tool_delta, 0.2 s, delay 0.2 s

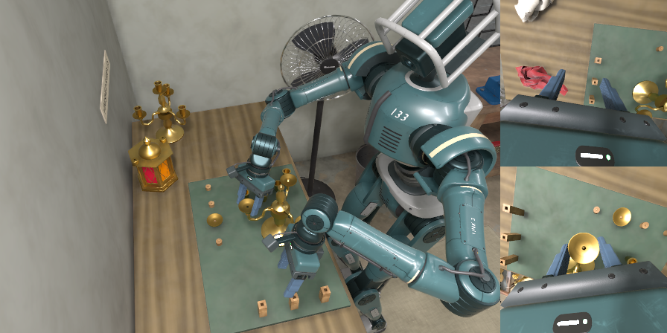R -36 907 723, -25 94 -24, -67 1 74, 52. L 56 808 434, -29 95 -14, -12 11 99, 66. Base. Camera 1081, -2 72 70, 100 3 0

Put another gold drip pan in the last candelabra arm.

R499499503500501500497 L500500500
